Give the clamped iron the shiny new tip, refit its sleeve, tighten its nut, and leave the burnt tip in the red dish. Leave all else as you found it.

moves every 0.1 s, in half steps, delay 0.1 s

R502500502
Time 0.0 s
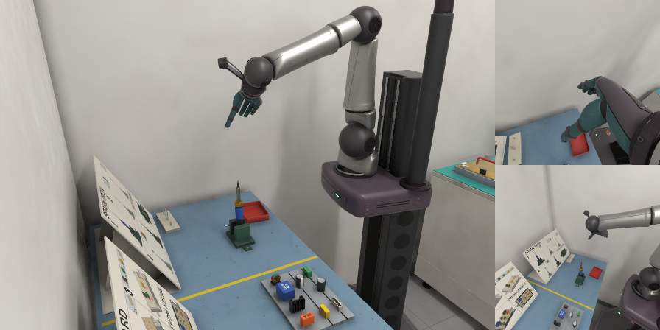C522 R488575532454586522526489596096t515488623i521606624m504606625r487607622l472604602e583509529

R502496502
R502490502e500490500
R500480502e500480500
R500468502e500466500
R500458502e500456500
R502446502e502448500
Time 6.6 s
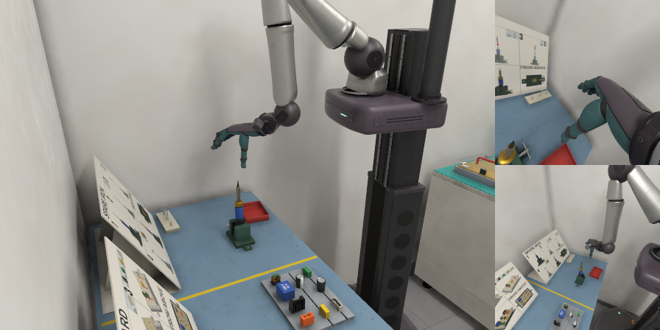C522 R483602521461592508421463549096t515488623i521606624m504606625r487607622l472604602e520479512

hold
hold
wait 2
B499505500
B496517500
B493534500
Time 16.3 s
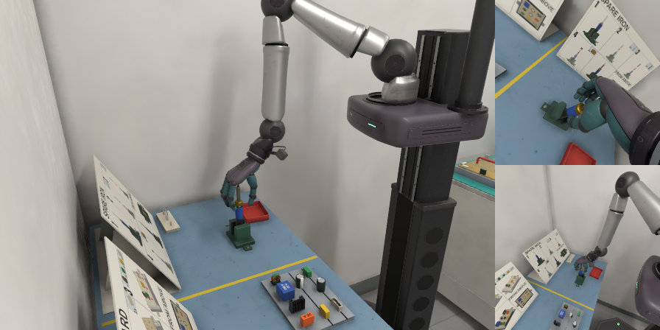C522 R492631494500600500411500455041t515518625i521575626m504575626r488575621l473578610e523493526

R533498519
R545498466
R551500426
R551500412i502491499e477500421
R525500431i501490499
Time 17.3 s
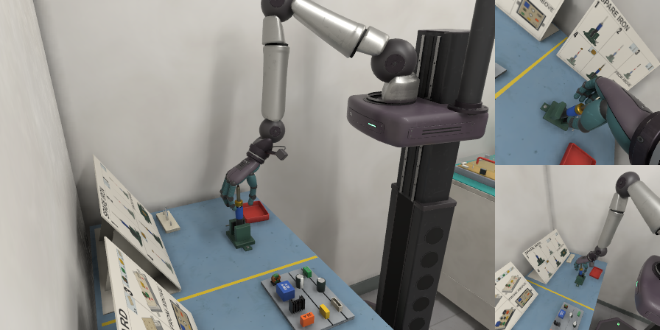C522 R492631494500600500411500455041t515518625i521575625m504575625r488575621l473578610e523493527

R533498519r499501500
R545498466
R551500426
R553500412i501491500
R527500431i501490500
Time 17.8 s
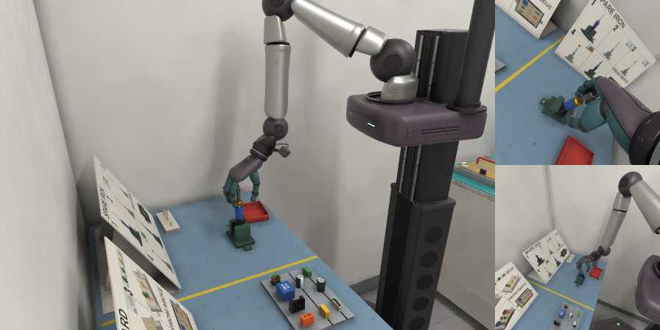C522 R496630495499600499410499456047t515518625i521578625m503583626r487576621l473578610e524493531

R489500466i500498500m501492499r501496500
R455500524i500501500m500498500r502492500
R441500572
R467498591m500501500r500499500
R503498574r500501500e525504579
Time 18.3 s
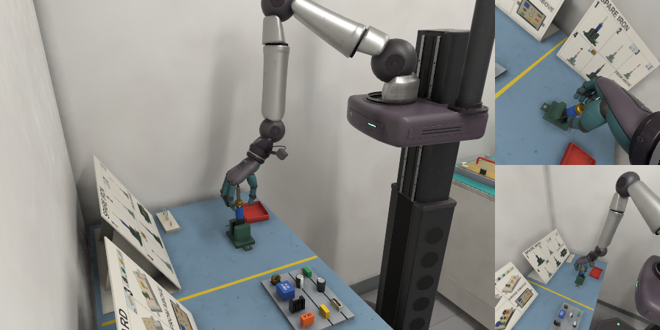C522 R492630494500600500411500455041t515518625i521575625m504574625r488575622l473578610e523493527

R533498519
R545498466
R551500426
R551500412i501491500
R525500431i501490499
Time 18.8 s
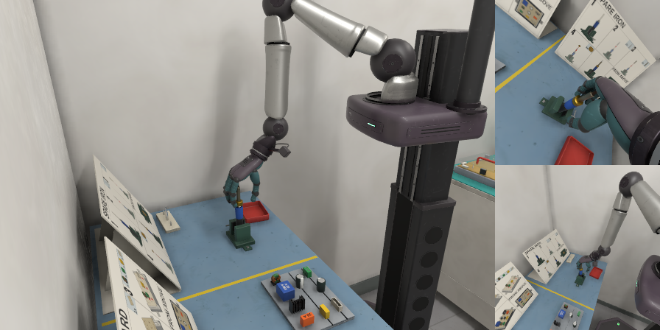C522 R496630495499600500410499456047t515518625i521578626m503583626r488576622l473578610e525493532

R489500466i500498500m501492499
R455500524m500498500r501492499
R439500570i500502500
R453500574r500499500
Rr500501500
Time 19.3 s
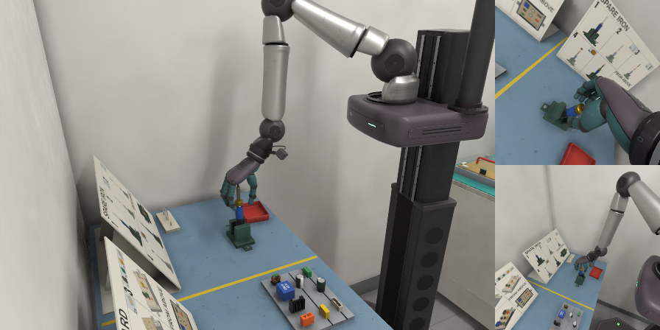C522 R492630494500600500411500455041t515518625i521575625m504575626r488574621l473578610e523493528

hold
R500498502
hold
hold
R515498519
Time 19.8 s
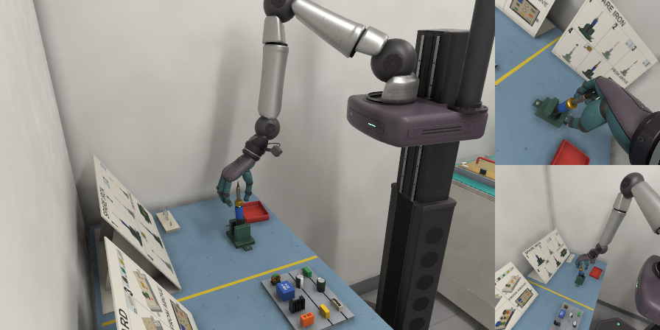C522 R490630498500600500411500455041t515518625i521575625m504575626r487576621l473578610e525494534

R529498527
R542498506
R547498464
R553500428
R551500412i501491500
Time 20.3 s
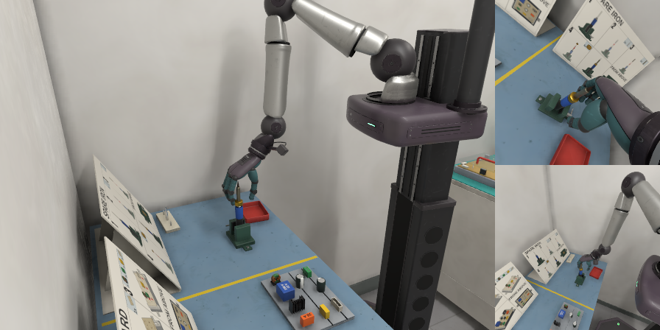C522 R495630498499600499410499456046t515518625i520584626m504575626r487576621l473578610e526493535

R525502429i500490500m501496499
R489502466i500497500m501491498
R455500524i500501500m500498499r502492499
R441498572r500497500e519506579
R467498591r500499500e527506593
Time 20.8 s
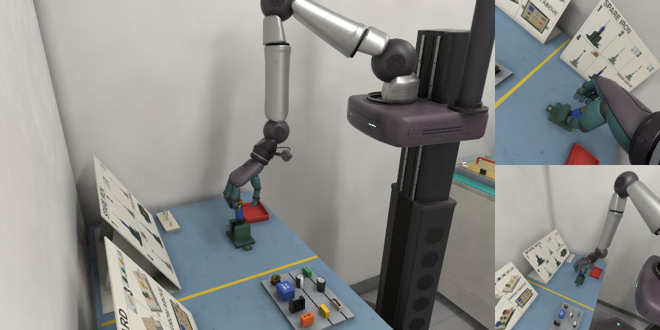C522 R494630490500600500411500455041t515518625i521574626m504574625r488575621l473578610e523493525

R503498574r500501500e527504579
R533498521r500501500e509500522
R545498466e491496470
R551500426e477496429
R551500412i501491499e473500415
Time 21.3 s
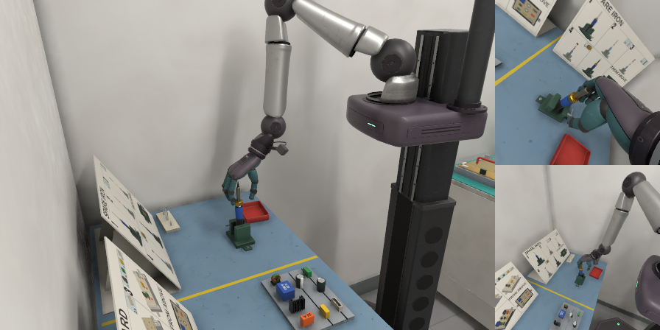C522 R495630498499600499410499456046t515518625i520584626m504575625r488575621l473578610e526493536

R527500429i501490499m501496500e480500435
R489500466i500498500m501492499
R455500524i500501500r501493499
R441500572m501500500
R467500589i500501500m500501500r500499500
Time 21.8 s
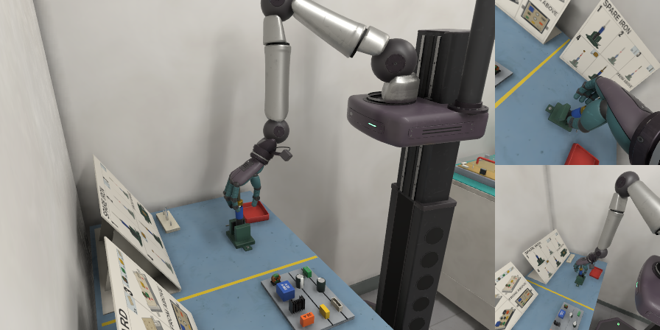C522 R494630490500600500411500455041t515518625i521574625m504574625r487576621l473578610e523493526

R503498574
R533498519
R545498466r500501500
R551500426
R551500412i501491500
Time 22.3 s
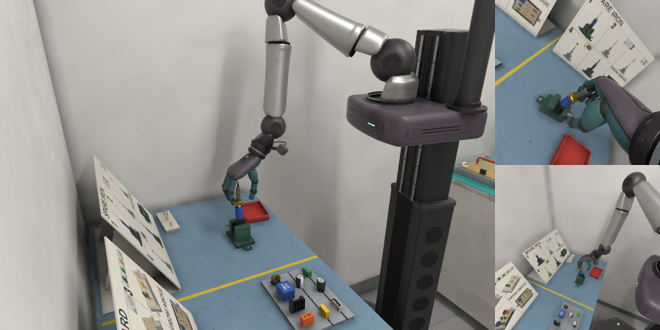C522 R495630498499600499410499456046t515518625i520583626m504576625r487576621l473578610e526493536

R525500431i501490500
R489500466i500498500m501492499r501496500
R455500524i500501500r502492500
R443500572m500499500r501497500
R467498591m500501500
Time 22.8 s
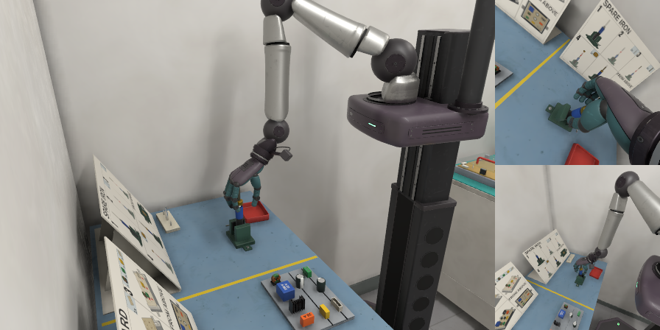C522 R494630490500600500411500455041t515518625i521574626m504574625r488575622l473578610e523493526

R503498576m500501500r500501500
R533498521e511500526
R545498466e491498472
R551500424e477498431
R551500410i501492499e473498415
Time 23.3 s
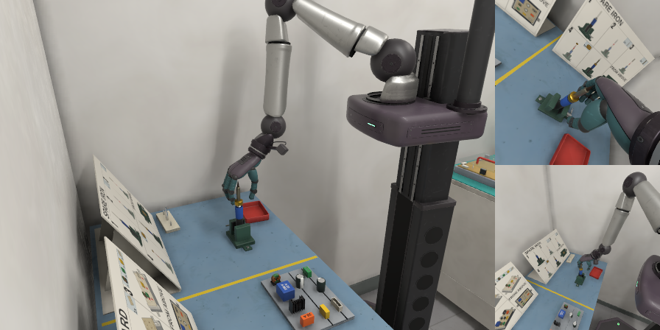C522 R495630498499600499410499456046t515518625i520584626m504575625r488575622l473578610e526493537

R525500429i501490499e480500435
R489498464500498500500i500498500m501492499r500496499
R466488503500500512500m500498500r500493499
R463476529497500522500i500502500r500498500
R472468541497500522500i500501500m500501500
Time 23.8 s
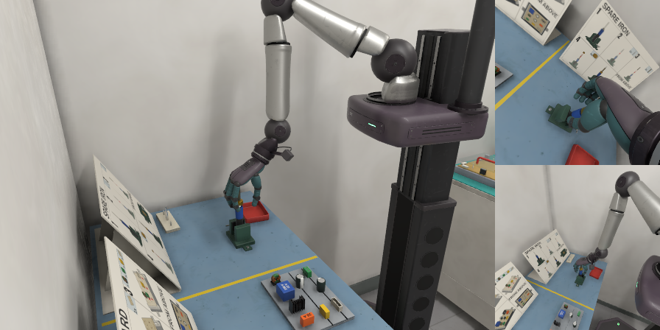C522 R495629489497600500411497455041t515518625i521574626m504574625r487575621l473578610e523493526

R481466539r500501500
R487476528
hold
hold
hold
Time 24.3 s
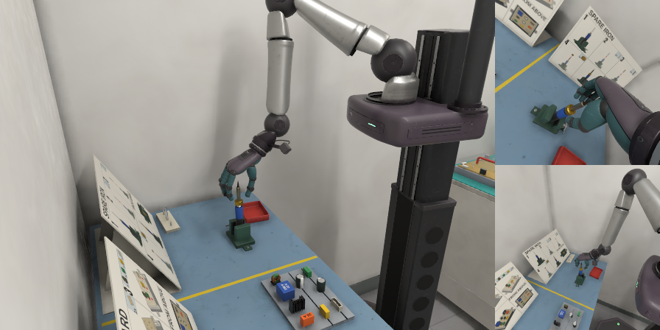C522 R491624495489599499411490455042t515518625i521575625m504575625r488576621l473578610e526491533

R502498500
hold
hold
hold
R502500498
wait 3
R502498500t500506500i500495500m500495500r500495500l500497500
hold
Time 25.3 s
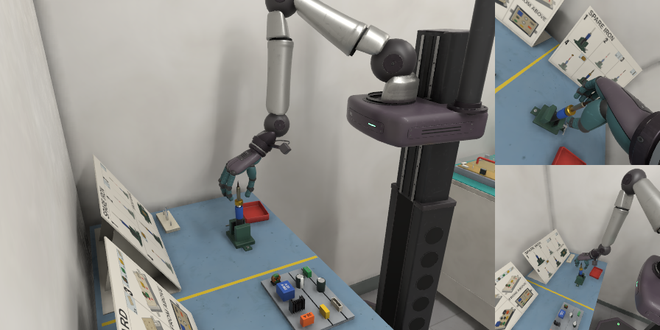C522 R491624495489599499411490455042t515519625i521575625m504575625r488576621l473578610e526491533

Rt500506500i500495500m500495500r500495500l500497500
Rt500505500i500495500m500495500r500495500l500497500
Rt500505500i500495500m500495500r500495500l500496500
Rt500505500i500495500m500495500r500495500
Rt500505500i500495500m500495500r500495500l500496500
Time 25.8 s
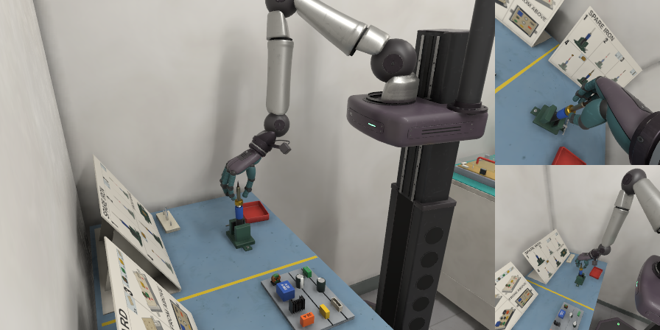C522 R491624494489599499411490455024t515528625i521566626m504566625r488567621l473572610e526491533

Rt500505500i500495500m500495500r500495500l500495500
Rt500505500i500494500m500495500r500495500l500495500
Rt500505500i500494500m500495500r500495500l500495500
Rt500505500i500494500m500495500r500495500l500494500
Rt500505500i500494500m500495500r500495500l500494500
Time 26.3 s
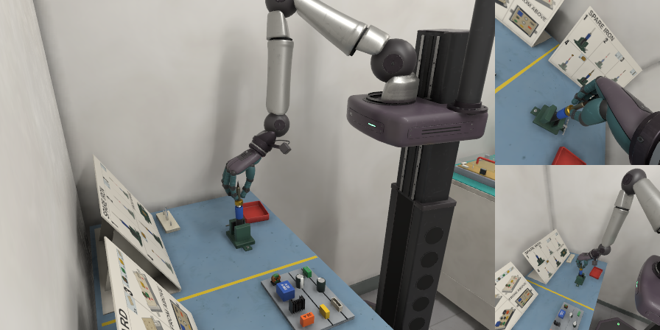C522 R491624495489599499411490455009t515535625i521558626m504559625r488559621l472565610e526491533

Rt500506500i500494500m500495500r500495500l500494500
Rt500502499i500498499m500499499r500494500l500493500
Rt501507497i500496498m500499499r500494500l500491500
Rt501512495i499495497m500498498
Rt501515494i499493497m500496498
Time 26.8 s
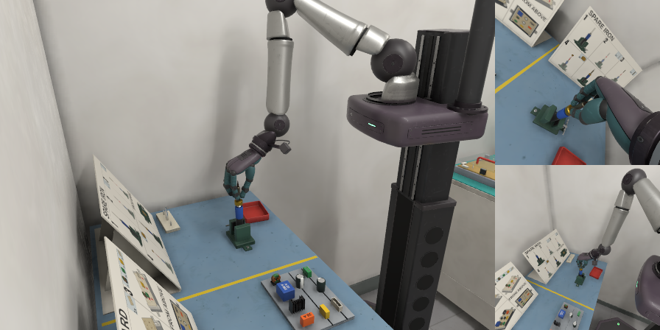C522 R491624494489599499411490455003t515537625i521555626m504556625r488551622l472554610e526490533

R502494500t501513495
R500490500t501512496
R500488500m501495498
R500490500t500511496
R500492500
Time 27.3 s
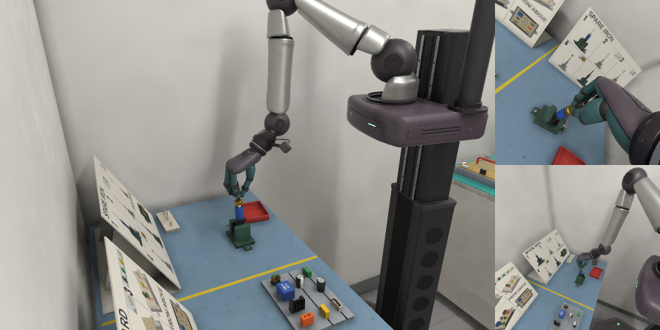C522 R491623494489599499411490455001t516539624i521553625m504556625r488549622l472552610e527490532

R500492500
hold
R502494500
R502494502
R502494502t499511496
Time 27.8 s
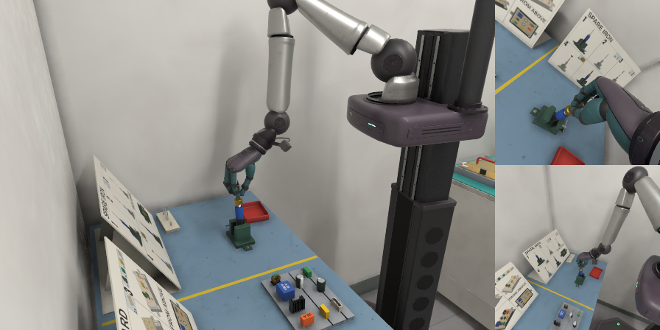C522 R491622494489599499411490455001t516539624i521553625m504556625r488549622l472552610e527489532

R502494500
R500492500
R500484500
R502474500
R502454502
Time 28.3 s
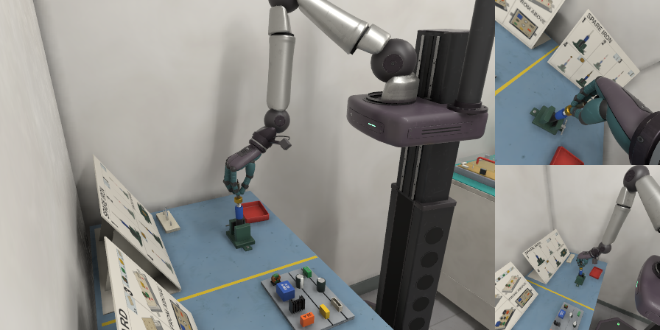C522 R491620494489599499411490455001t516539624i521553625m504556625r488549622l472552610e528488532

R502436502
R502422502
R502416500
R502420500
R502432500t499511497i500495499m501494497
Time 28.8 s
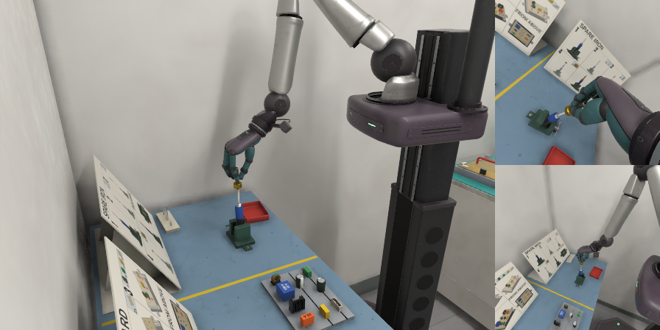C522 R491607494489599499411489455001t515539624i521553625m504557626r488549622l472552610e536476531

R502456500
hold
Rt498508497i499497498
Rt498506498i499498499
hold
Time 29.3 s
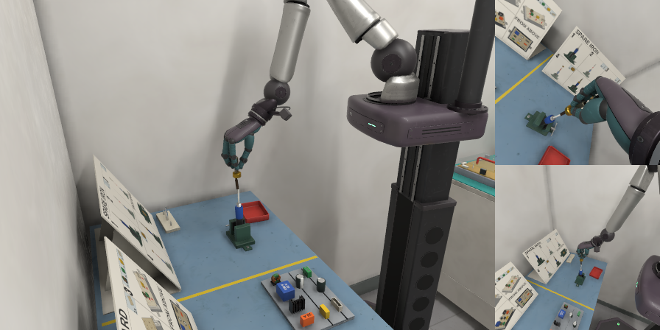C522 R491600494489599499411490455001t515539624i521553625m504557626r488549622l472552610e543469531

Rt499508497
Rt500508497m500494497
hold
hold
hold
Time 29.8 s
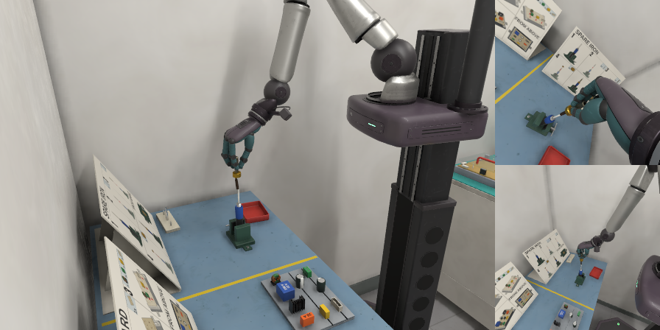C522 R491600494489599499411490455001t514539624i521553625m504557625r488549622l472552610e543469531

hold
R502500502498500496500
R500500502496500492500
R496502504495500486500
R494504504493500482500
R492506504493500480500
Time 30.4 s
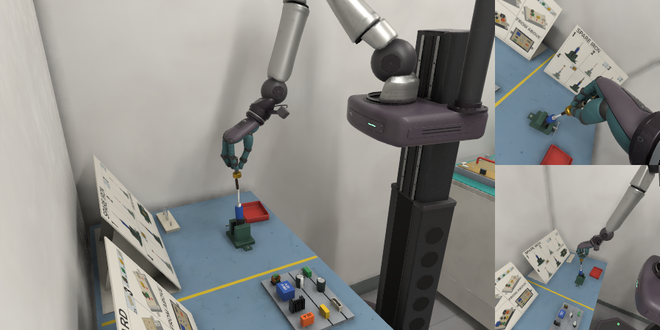C522 R491601495494600497411493455001t515539624i521553625m504557625r488549622l472552610e544470533

R492506504493500478500
R492506504493500478500
R492504506491500478500
R494506506491500478500
R494504506493500480500
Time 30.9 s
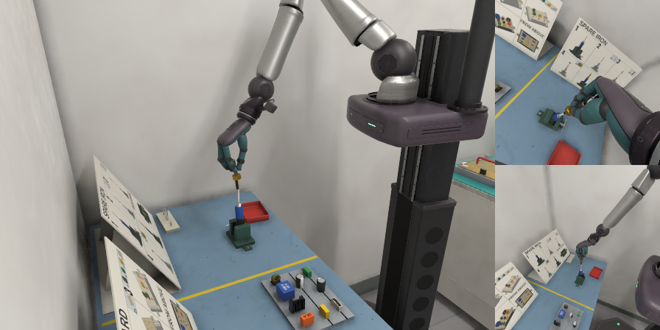C522 R490602495510599491411504455001t515539624i521553625m504557625r488549622l472552610e544475543

R494504504493500482500
R496502502495500486500
R498502502494500488500
R500500502496500492500
R500500500
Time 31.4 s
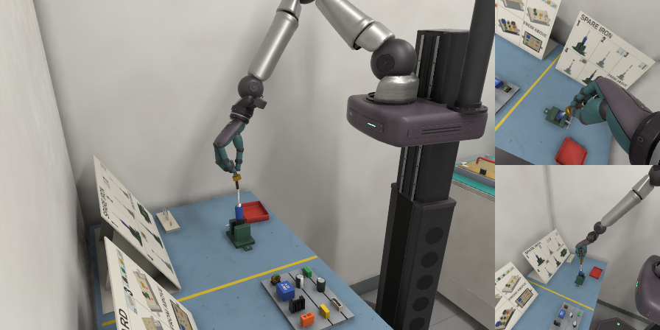C522 R489603496521597486412513455001t515539624i521553625m504557625r488549622l472552610e545481553

hold
R502500498500500498500
hold
hold
hold
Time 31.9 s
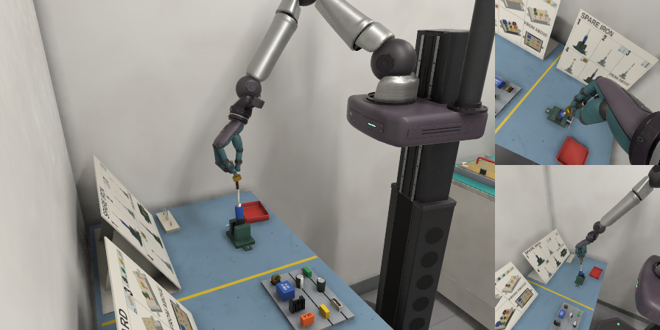C522 R489603496523596486412514455001t515539624i521553625m504557625r488549622l472552610e545483554

hold
hold
R504498498
R504498498498500498500
hold
hold
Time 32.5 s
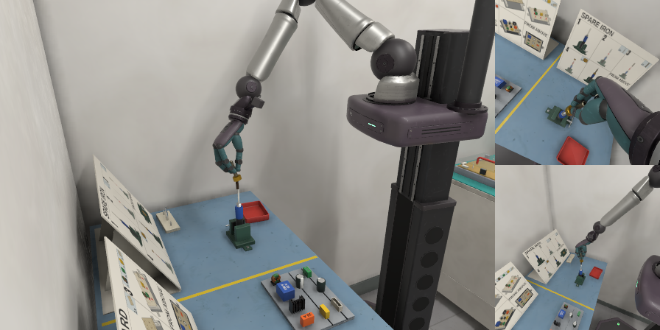C522 R489603496523596486412515455001t515539624i521553625m504557625r488549622l472552610e545483554

R502500500500500498500
hold
R502500500500500498500
R502498500
Rt500507498m501494497
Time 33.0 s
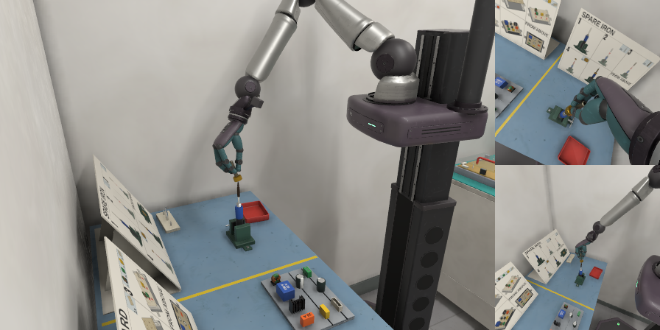C522 R489603495525596485412516455001t515539624i521553625m504557625r488549622l472552610e544484554

hold
hold
hold
R500478498
R498460496500504502500
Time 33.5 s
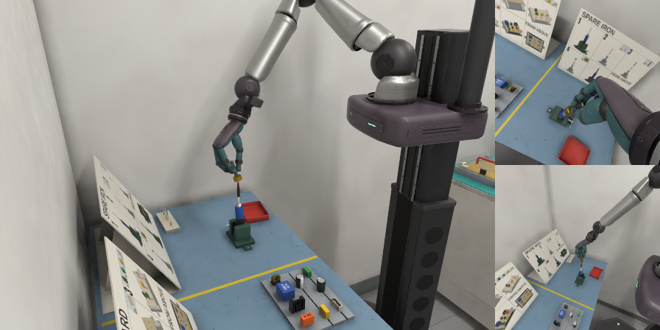C522 R489603495525596485412516455002t515538624i521553625m504557625r488549622l472552610e545484555

R494456488506516506500
R489468480510528512500
R475482461513534517500
R460490448513536521500
R448496436513536521500
